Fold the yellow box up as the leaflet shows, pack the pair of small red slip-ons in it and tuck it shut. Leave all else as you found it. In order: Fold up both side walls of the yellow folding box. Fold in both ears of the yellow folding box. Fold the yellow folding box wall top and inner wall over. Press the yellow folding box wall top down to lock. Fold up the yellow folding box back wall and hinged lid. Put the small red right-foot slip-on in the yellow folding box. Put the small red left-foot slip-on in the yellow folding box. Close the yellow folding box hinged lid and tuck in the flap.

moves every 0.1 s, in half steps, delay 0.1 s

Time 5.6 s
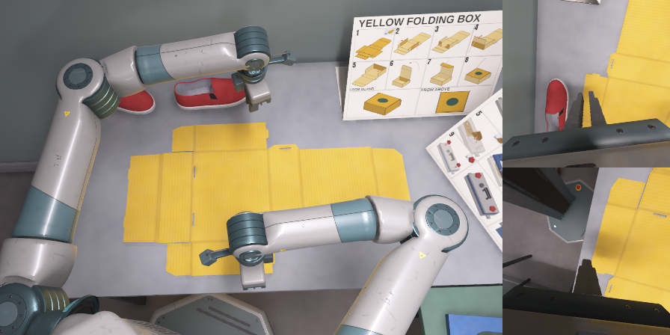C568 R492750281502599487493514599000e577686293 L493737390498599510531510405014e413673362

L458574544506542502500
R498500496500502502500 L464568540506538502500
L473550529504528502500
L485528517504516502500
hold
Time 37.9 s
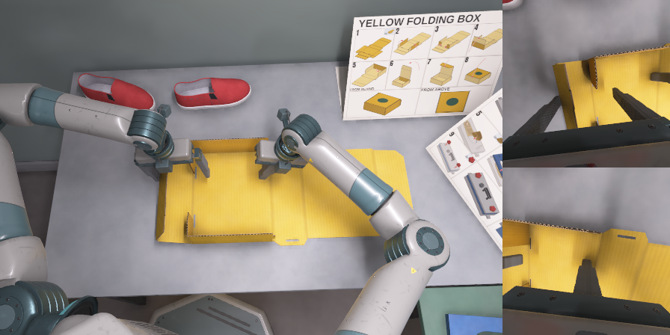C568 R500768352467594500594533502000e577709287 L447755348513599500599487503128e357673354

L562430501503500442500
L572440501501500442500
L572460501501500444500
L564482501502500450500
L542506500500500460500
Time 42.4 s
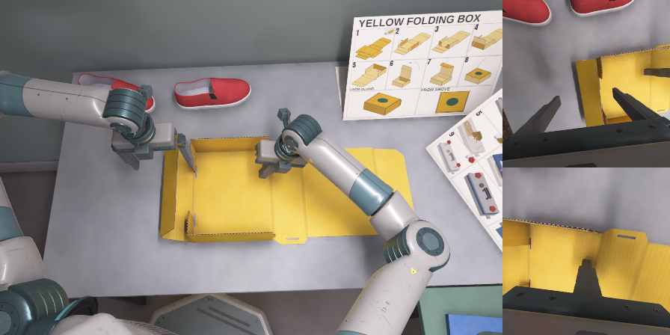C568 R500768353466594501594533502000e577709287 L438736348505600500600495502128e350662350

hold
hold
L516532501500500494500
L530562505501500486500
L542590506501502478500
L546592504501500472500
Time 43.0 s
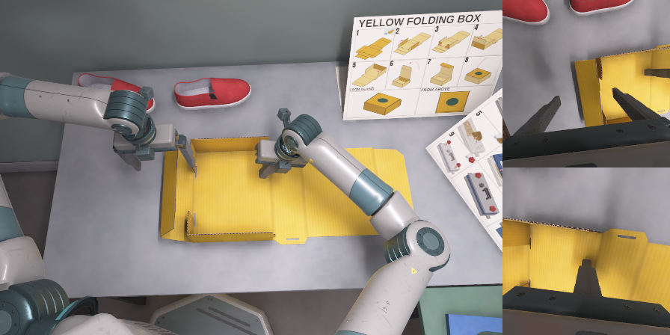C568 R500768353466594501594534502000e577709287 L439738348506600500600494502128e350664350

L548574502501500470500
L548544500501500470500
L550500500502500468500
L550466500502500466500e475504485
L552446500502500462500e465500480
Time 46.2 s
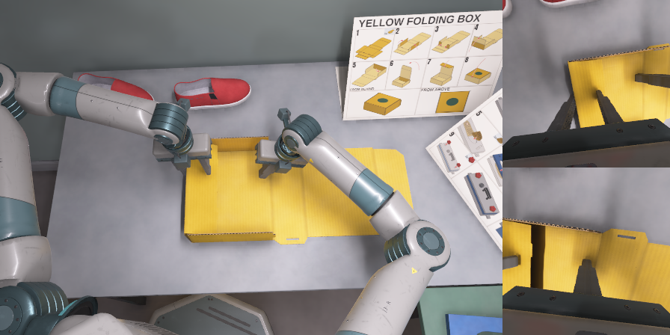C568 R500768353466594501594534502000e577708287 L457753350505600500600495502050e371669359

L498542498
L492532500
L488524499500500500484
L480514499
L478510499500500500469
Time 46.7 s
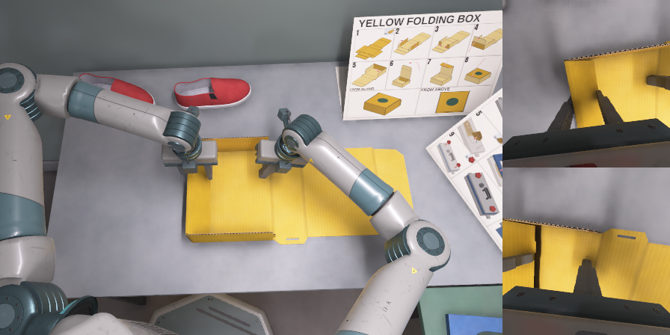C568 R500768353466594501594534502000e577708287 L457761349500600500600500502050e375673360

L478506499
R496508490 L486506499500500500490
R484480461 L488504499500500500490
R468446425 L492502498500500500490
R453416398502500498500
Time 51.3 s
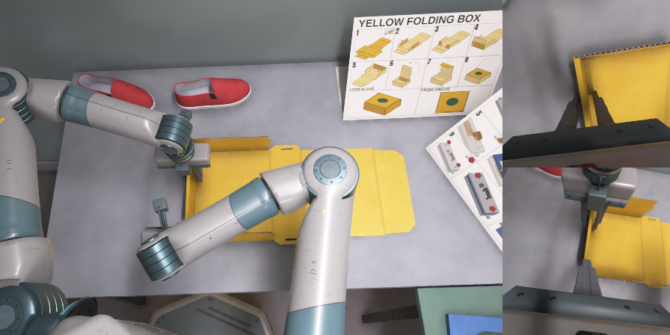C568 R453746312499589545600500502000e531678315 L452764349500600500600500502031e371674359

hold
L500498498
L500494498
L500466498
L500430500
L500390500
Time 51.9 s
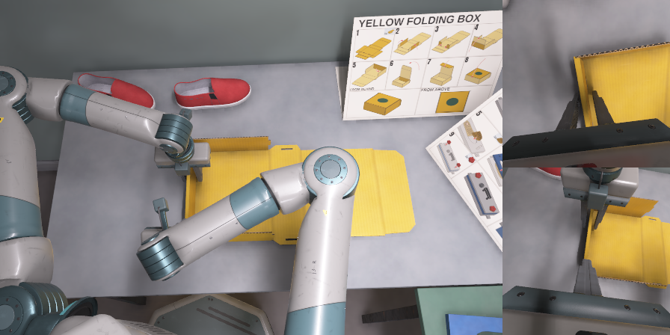C568 R453746312499589545600501502000e531678314 L452763349500600500600500502031e371674359

R502530498 L500376500
R502516498 L500404498
R508498498 L502446498
R534470502
R568446507e587456478 L504494498500500500489
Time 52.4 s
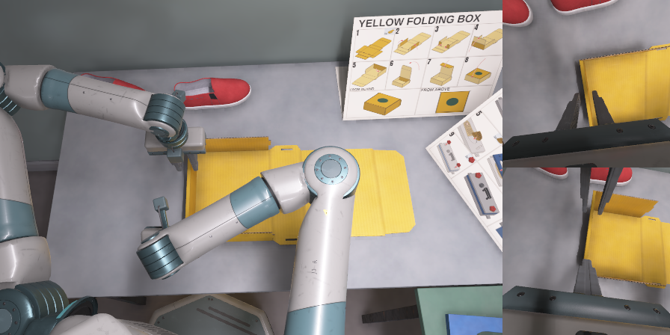C568 R453745312499590544600500502000e531678314 L452743349500600500600500502031e369663358

R611440511e632450458 L516492497
R641458511e667466438 L532490496500500500490e530488507
R659480516e686488417 L542490498
R663488522498500498500e691494399 L546490498500500498492
R661494526492500496500e679496385 L546498494502500494500
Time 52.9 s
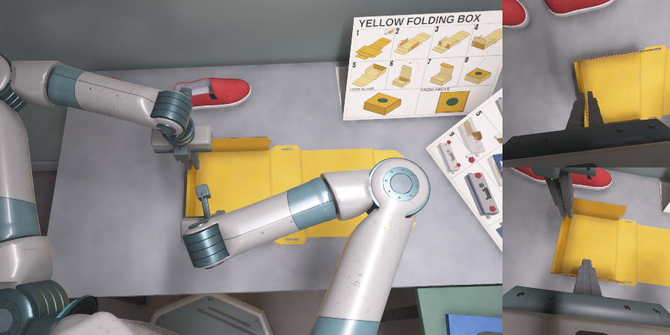C568 R475737315499590544600500502000e557670305 L456741349500600500600500502009e373661358

R660500530486502495500e660500378 L546504492502500490500
R658500535482502493500e636500379 L545508488501500486500
R660504536482502493500e615502382 L543516486499500484500
R660506538480502493500e597500389 L541520484501500482500
R660506538480502493500 L537522484501500480500
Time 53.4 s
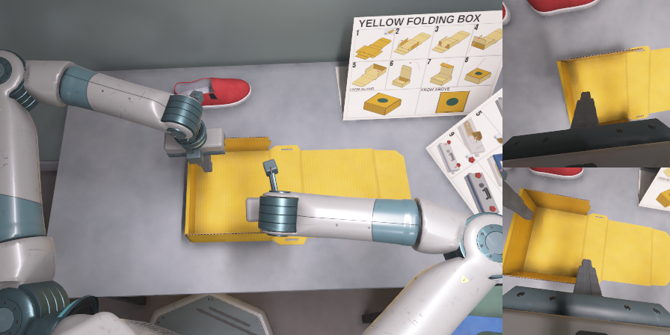C568 R512737322502594534600497502000e589670281 L466743348508600500600492502000e378662360

R660504538480502493500 L535522484501500480500
R658504539480502493500 L533522484501500480500
R658504539480502491500 L533522484501500480500
R658504539480502491500e524498459 L533522484501500480500
R658502539480502491500e515496473 L533522484499500480500
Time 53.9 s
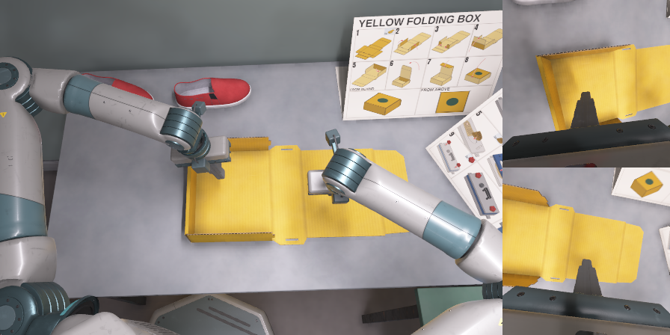C568 R546738331507598519600493501000e603670262 L474748345522598501598478502000e377668360

R658502539480502491500e507494486 L533522484499500480500
R658504539480502491500 L533520484501500480500
R656508539482502491500 L533520484501500480500
R654526531486502493500 L533520484501500480500
R645550521490500494500 L533522484499500480500
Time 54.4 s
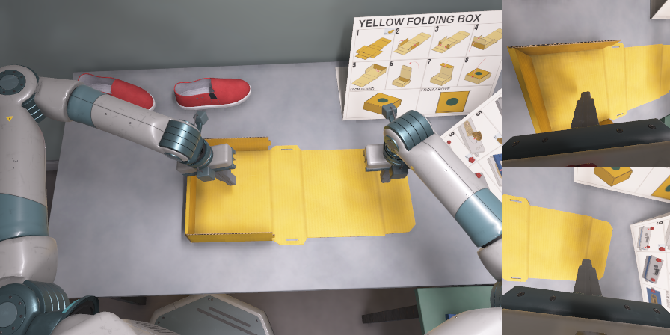C568 R579740339512599503599488502000e605669258 L481752342535594501594465502000e376675361

R637572512 L533520484501500482500
R620580506 L531518484501500482500
R584564502 L521512489
R546538500 L512506493500500492500
R516514501
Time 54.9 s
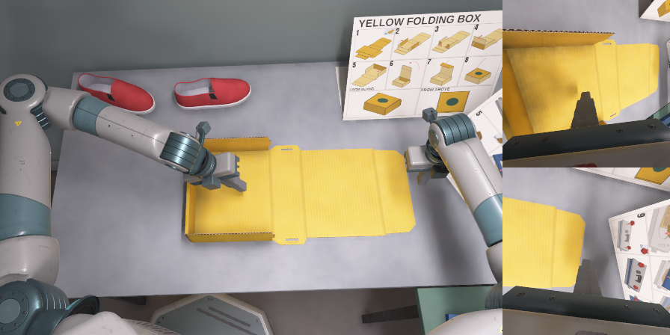C568 R604754341513599499599487502000e606677257 L488756339546589501589454502000e376683360

hold
hold
L498500498
hold
hold
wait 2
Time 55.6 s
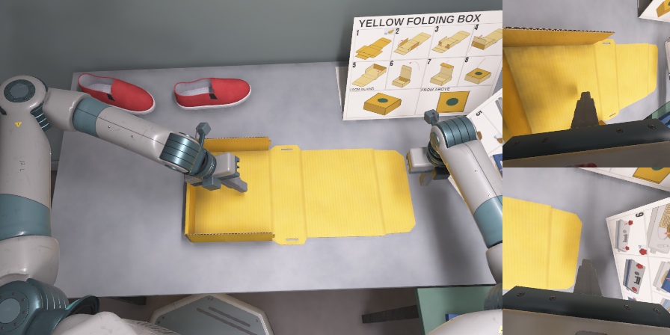C568 R606755341514599500599486502000e606678257 L488756339547588501588453502000e375684360

R496496500 L496498498
hold
R496496500
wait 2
R496522496 L500520500
R496548494502502498500 L498540500e502522500
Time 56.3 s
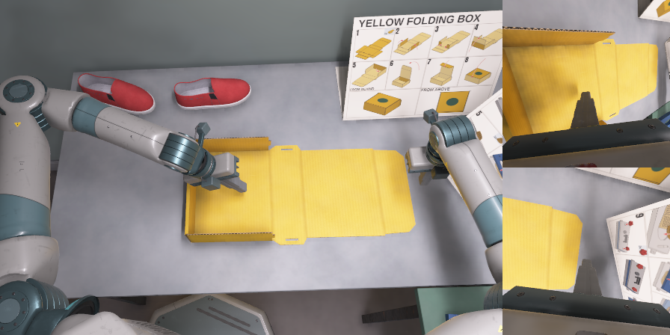C568 R605755342514599500599486502000e606678257 L488756339547588501588453502000e375684360

R496564492 L498556500
R498562496 L498554500
R496548498500500500500e494520508 L500544498
R498536498 L498534498
R498524498 L498524498
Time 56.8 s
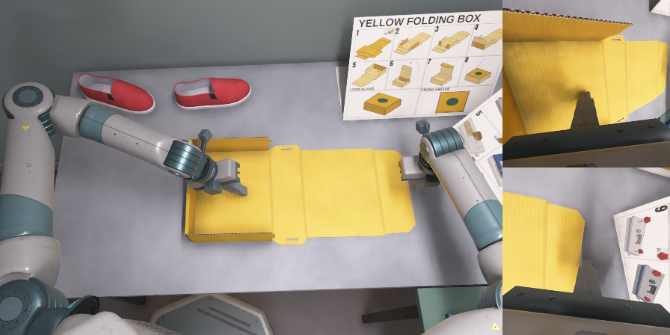C568 R605766341514599500599486501000e606683257 L488767339547588501588453502000e376690360

R498514498 L498516498
R494506498
R490502500
R488500501
R486498499 L498512498
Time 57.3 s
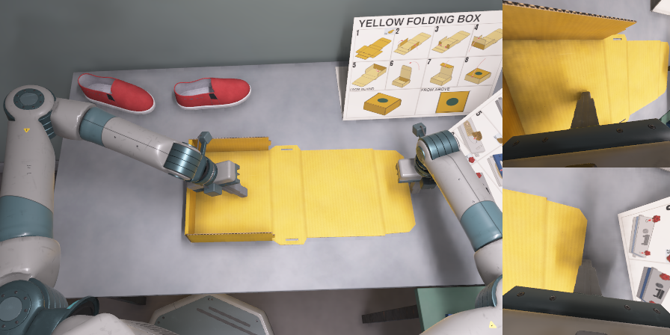C568 R604769341514599500599486501000e605684258 L488768339547588501588453501000e375692360

R488492499
R488486499
R488476499
R488470499
R484462499500500506500
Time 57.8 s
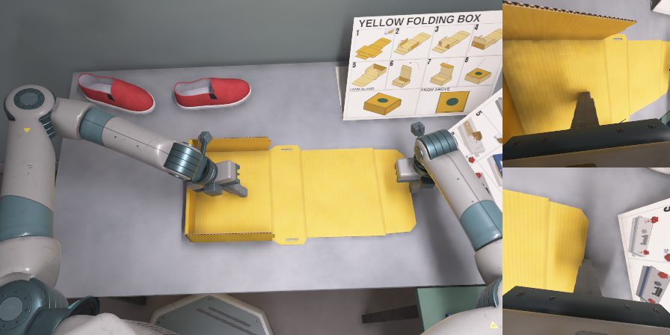C568 R603767341515599501599485501000e605683258 L488768339547588501588453501000e375692360

R480456499499500512500
R470452499499500518500
R462450500499500522500
R452454500499500522500
R442456501499500520500
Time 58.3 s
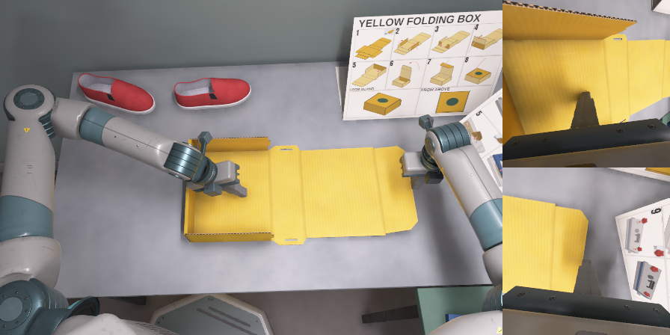C568 R601759340509600500600491501000e606680257 L487768339547588501588453501000e375692360

R434464499501500516500
R422474500501498516500
R410492500501498520500
R404510499499498524500
R410522498499500526500
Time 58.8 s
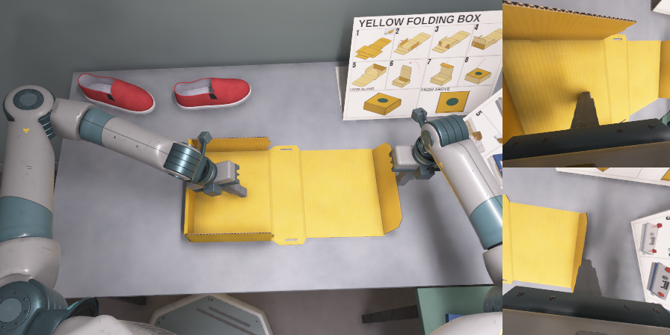C568 R587752340496600500600504501000e606678257 L487768339547588501588453501000e375692360

R416526498499500526500e494522510
R426536498499500522500
R436544497499500518500
R450548498
R464544498
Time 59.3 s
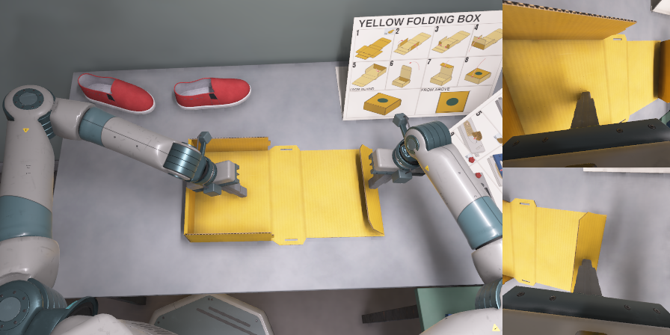C568 R571758340481598500598519501000e605683258 L487768339547588501588453501000e375691360

R478530499
R492512498
R512478499
R530446499
R550424500500500502500
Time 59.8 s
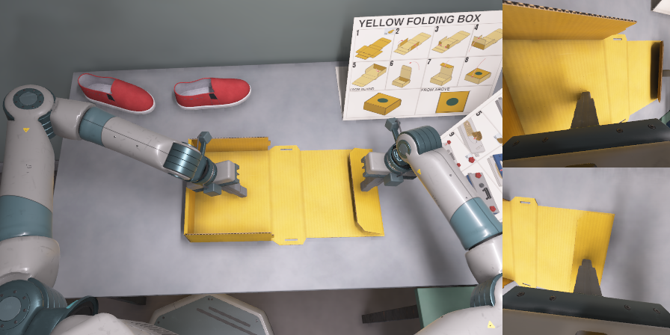C568 R569761340480598500598520501000e605686259 L487768339547588501588453502000e375691360

R562420499500500504500
R572426501500500502500
R574434500500500500540
R560454501500500504540
R542474500500500510540
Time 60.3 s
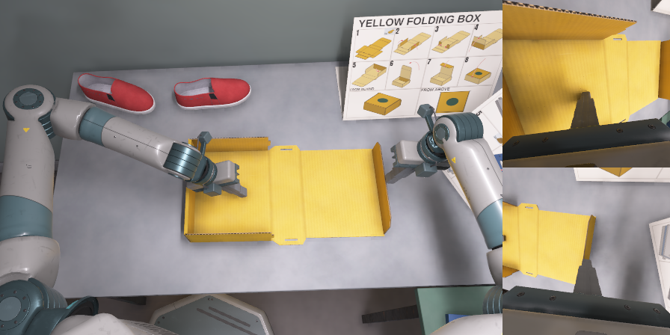C568 R583746340478598500598522501013e606679256 L487768339547588501588453502000e375691360

R522492499499500512522
hold
hold
hold
hold
hold
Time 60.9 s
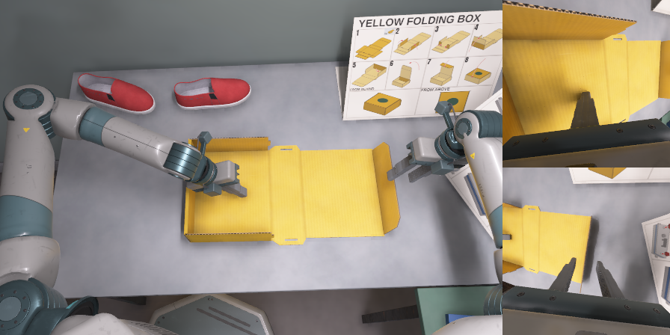C568 R587744340473596499596527501050e607679256 L487768339547588501588453502000e375691360

hold
R502500500
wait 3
R488526497502500496500
R478550495502502494500
R474570495500502494500
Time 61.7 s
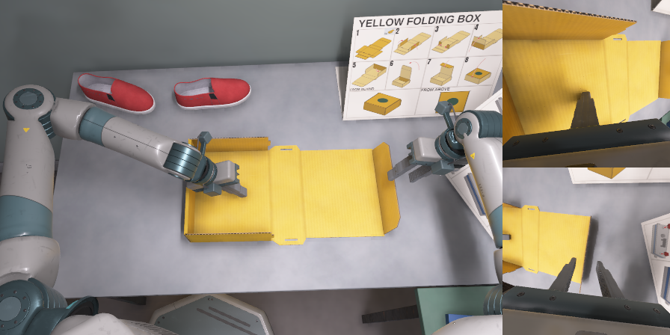C568 R587745341473596500596527501050e607679255 L487768339547588501588453502000e375691360

R478566497
R484554499500500498500
R490536498
R494520498
hold
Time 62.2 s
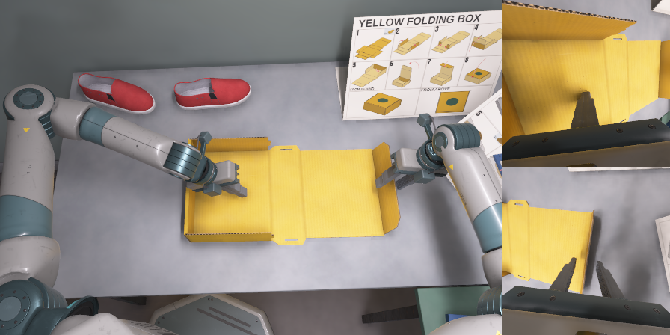C568 R583757340476597500597524500050e607685255 L487768339547588501588453502000e375691360

hold
hold
R500498500500500500460
R500498500500500500460
R500498500500500500468
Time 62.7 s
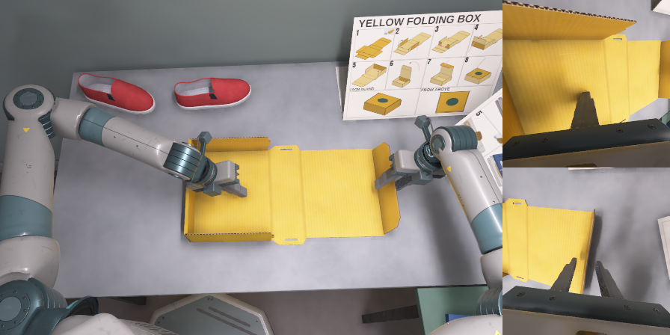C568 R582759340476597500597524501047e607685255 L487768339547588501588453501000e375691360

hold
hold
hold
hold
hold
R490462498499500484500e496466510
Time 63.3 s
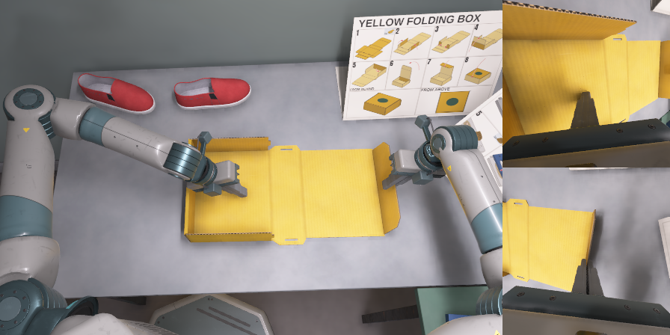C568 R582759340475597500597525501002e606686256 L488768339547588501588453501000e375691360

R478422499500500468500
R468386498500500456500
R460376498500500458500
R452374498501500472500
R446372499
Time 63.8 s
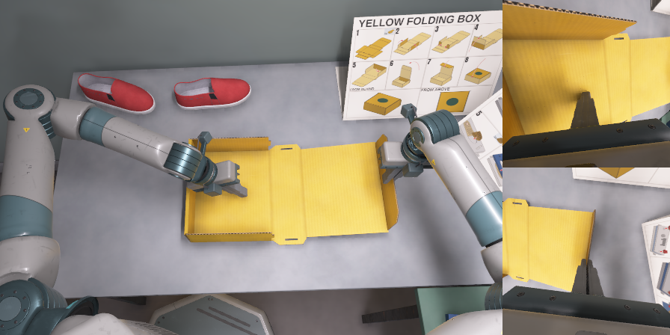C568 R578744340497600500600503501002e605674258 L488768339547588501588453501000e375691360

R440372499500500496500
R432372497e471428527
R420380498500500500500e467430530
R408386498500500498500
R400396499
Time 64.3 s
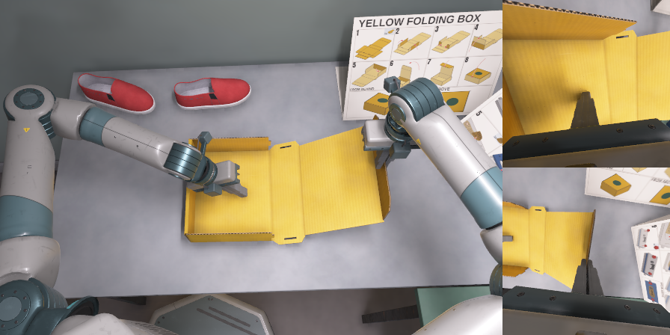C568 R567718340504600500600496501002e600659263 L488768339547588501588453501000e375692360

R394400499500500500500
R386412497500500502500
R378422498500500500500
R372434498e430426543
R368442498500500500500e424424542
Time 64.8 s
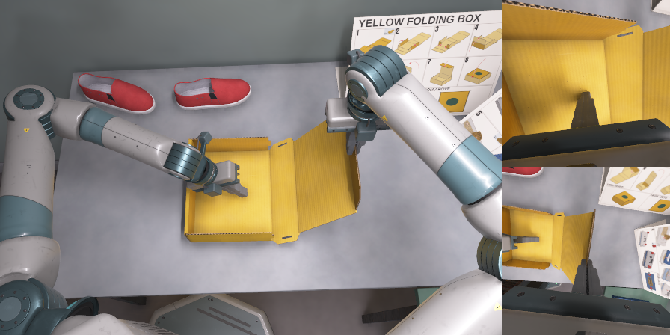C568 R545697339507600500600493501002e590645272 L488768339547588501588453502000e375692360

R364450498500500500500e418432544
R362462499e414450552
R360472499500500498500
R362480501502500498500
R382490500502500496500
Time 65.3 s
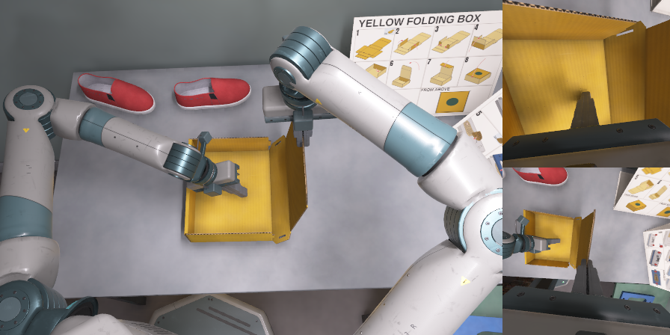C568 R520687339510600500600490501002e572631282 L488768339547588501588453502000e375692360

R406498500
R426504502502502498500
R436508501502502498500
R438510503
R438510503502500498500
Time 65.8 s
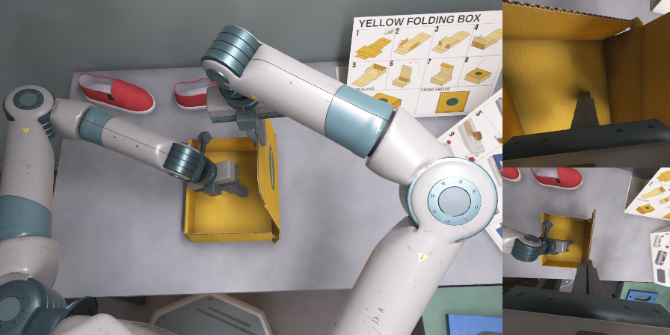C568 R498686339514599500599486501002e557627290 L488768339548588501588452502000e375692360

R438512503502500496500
R438514503502500496500
R440516503502500494500
R444516503502502496500
R460512504
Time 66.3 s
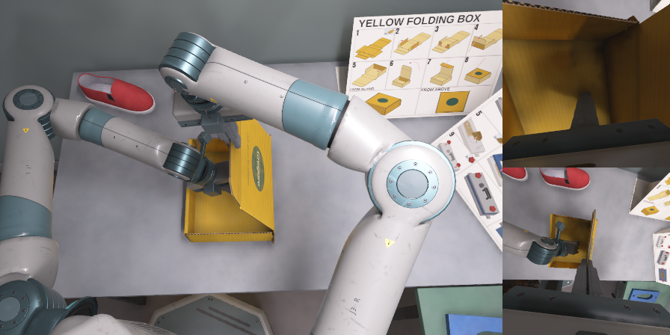C568 R485688339518598500598482501002e545626295 L488768339548588501588452501000e375692360

R476504503502500500500
hold
R496496502
hold
hold
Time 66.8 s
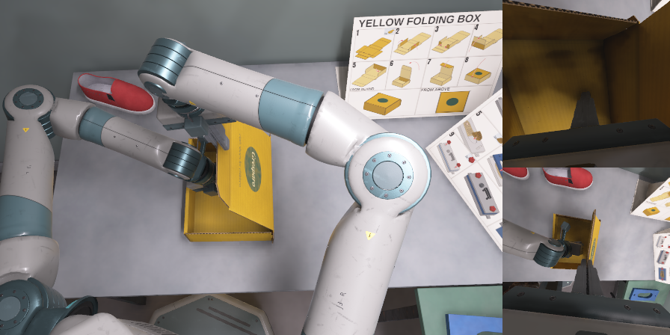C568 R480690339521598500598479501002e540625297 L487768339547588501588453501000e375691360

R482502503502500500500 L500514496
R468508502502500496500 L500518496
R460512502502500494500
R460512502502500494500
R474506503
hold
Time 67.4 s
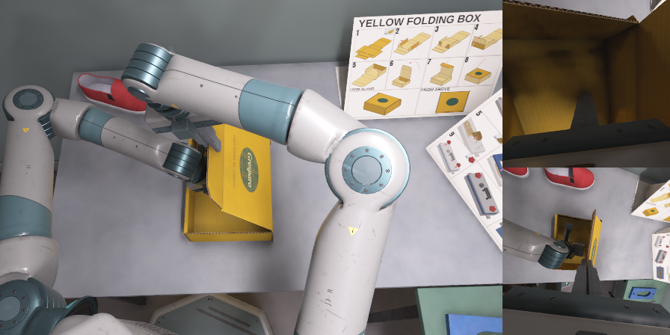C568 R475692339525597500597475501002e533625299 L487768339548588501588452501000e375692360

R494496502
hold
hold
R534482504501500512500 L502514496
R574468504501500518500 L502512496
R612456505501500518500
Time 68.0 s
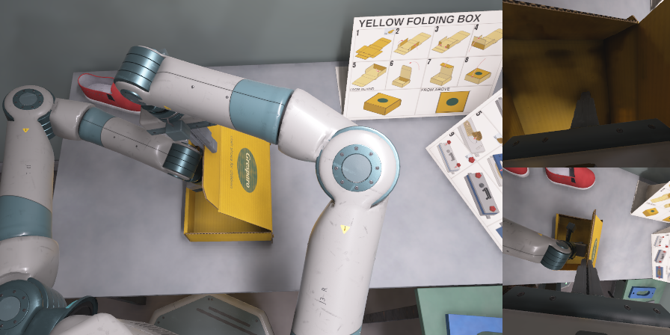C568 R473693339526597500597474501002e532626300 L487768339548588501588452501000e375692360

R630460504 L502512496
R636474504
R638490503e596494445
R638506503e589490440
R638520503e589500442
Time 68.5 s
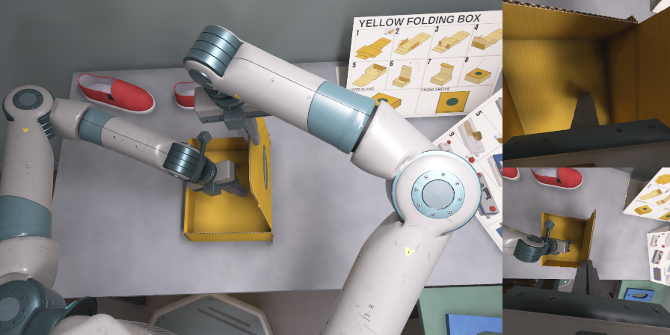C568 R495685339518598500598482501002e556625290 L487768339547588501588453501000e375692360

R636534504e592524450
R634546504e592540456
R626560504
R620572504
R610584503
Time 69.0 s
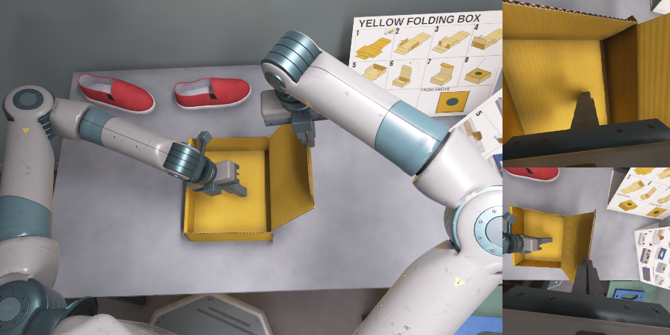C568 R523689339519598500598481501002e573628279 L487768339547588501588453501000e375692360

R598588503
R568568503
R536538502
hold
hold
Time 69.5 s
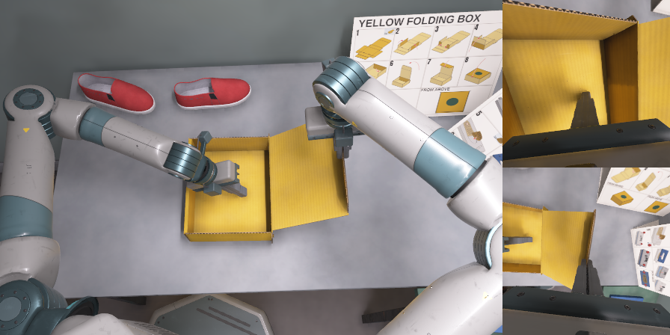C568 R544704339518598500598482501002e585638273 L487768339547588501588453501000e375692360

hold
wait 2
R498498500
R480480501
R456456500
R434442499
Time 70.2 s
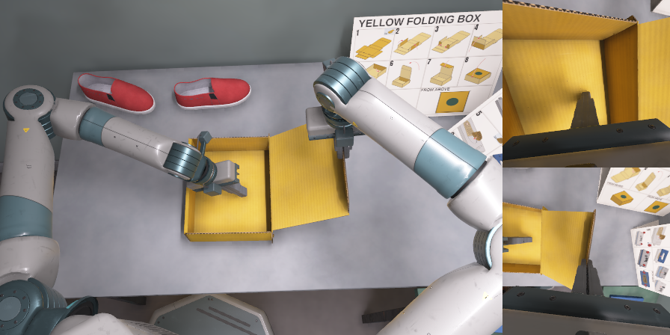C568 R543703339518598500598482501002e585638274 L487768339547588501588453501000e375692360

R422438500 L500510496
R416442500e445460527 L500498496
R418450500500500504540e447462525 L498480496
R440466499500500504540 L484450495
R468482498500502502540 L468420496500502500500
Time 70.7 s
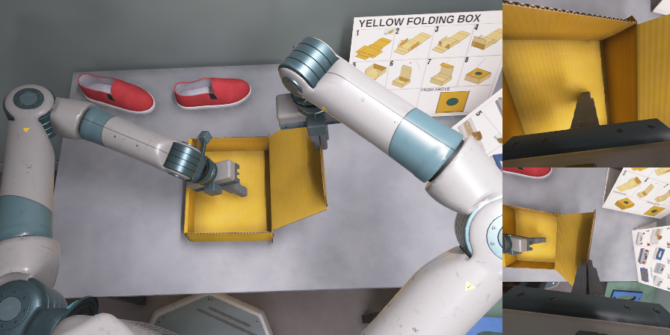C568 R528691340519598500598481501011e575629278 L487767339547588501588453502000e376691360

R490492494 L452402496500502504500e454426492
R498492494e498504504 L444400497500502510500e459416490
R496470496e492492500 L438402497499500522500
R490444498 L434406497500500534500
R486422499e472458491 L430414497498500546500
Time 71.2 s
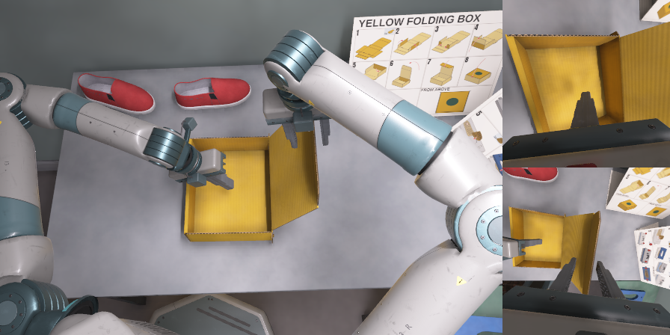C568 R524688339518598500598482500051e572627279 L478750339543590501590457501000e368677358

R484418497e463442484 L430420495498502552500
R490440494e471452483 L432426495499502554500
R496466496 L438432495498502552500
L454450496500500538500
L474470497499500524500
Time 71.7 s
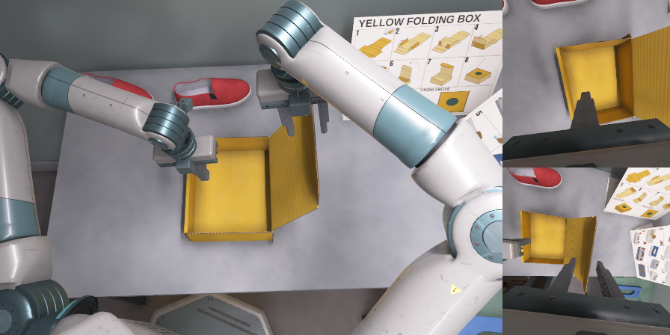C568 R522675339518598500598482500051e566617277 L465734339514599500599486501000e375657358

R500500498
hold
hold
hold
hold
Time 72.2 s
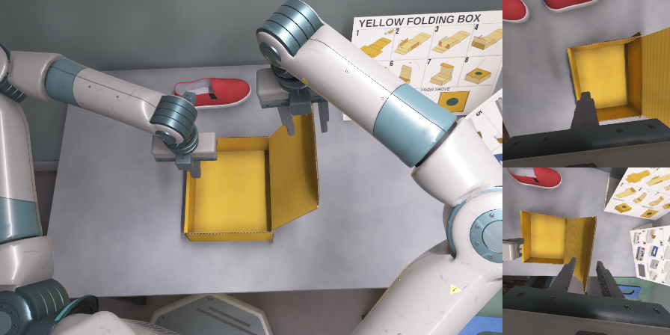C568 R522674340518598500598482500051e566617276 L460729339500600500600500501000e378652358

hold
hold
L502500498
R502498496
hold
L502498498
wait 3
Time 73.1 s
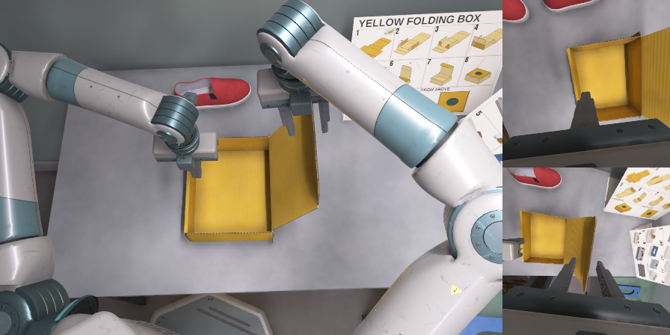C568 R522674339518598500598482500051e566617276 L461730339500600500600500501000e379653358

R540484502500500510487 L498496540500472500516
R582470506501500520474 L496496582500446500531
R619458510501500528500 L496496618500424500500
R629456512499500530487 L498496626500418500517
R629456512499500530500e556530465 L496494628502416500500e498502500
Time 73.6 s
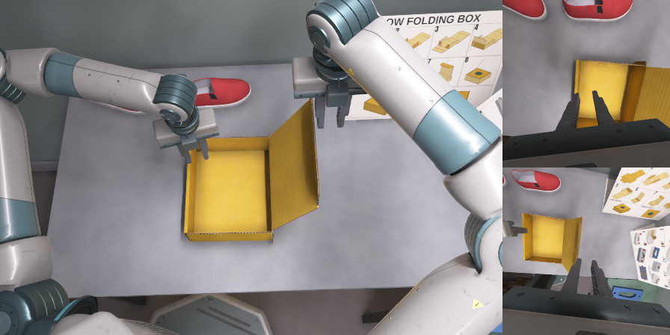C568 R535670341507600500600493500012e574620272 L460729352500600499595500530045e376653358

R623462512499500530489e542518466 L492494631502416500516e506500502
R604494507500500536500e547530470 L490494631502416500500e514498503
R580538502500500540500 L490494629502416500516
R536584498500500540500 L492494629502416500500
R498616494500500536500 L494494630502416502515
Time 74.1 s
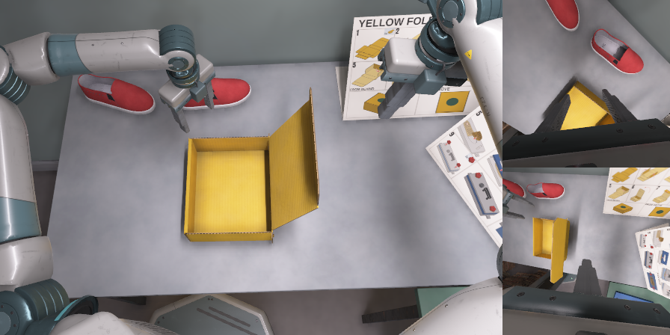C568 R557668343481598500598519500000e586627264 L459728380500600499561501579079e377654358

R467628490502500532500 L494494630502416502500
R455632486501500530500 L494494630504416500516
R453632484501500530500e545590484 L492494629504416500500e567508513
R453632484499500530500 L494494622504420500500e575510510
R455628486499500528500 L496496586502444500500e560508507
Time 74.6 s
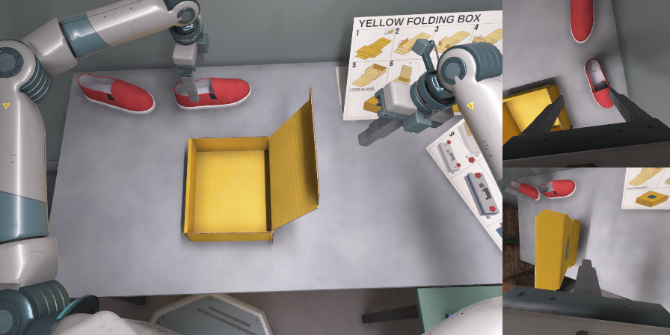C568 R552693342461592500592539501000e599646260 L458728405500600499511501599110e386656360

R459620488499500526500 L498496546504470500500
R470584491501500520500
R480546493
R490514496
L498498498500500500500
